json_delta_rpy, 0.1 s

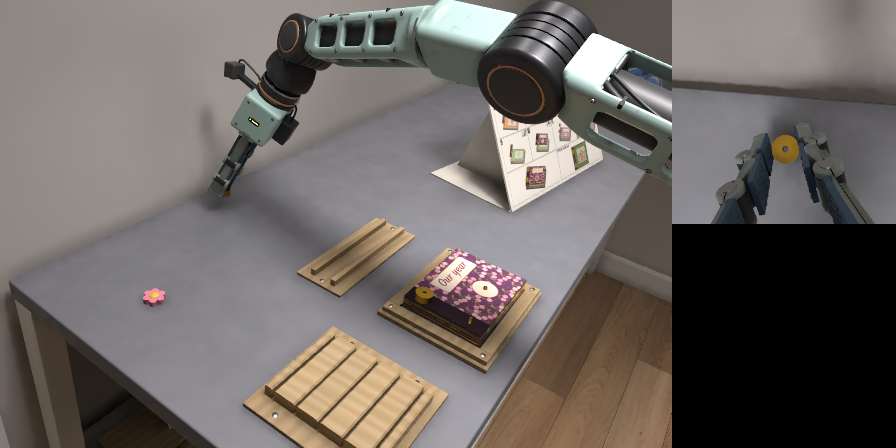R 838 -7 53, 42 16 -89, 35 -94 -1, 24. Camera 223 599 519, 45 -72 -53, -80 -59 11

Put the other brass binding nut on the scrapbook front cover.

{"arm": {"position": {"x": -12.3, "y": 1.5, "z": 9.3}, "rotation": {"roll": -0.4, "pitch": 0.2, "yaw": 7.2}, "grip": 0.00}}
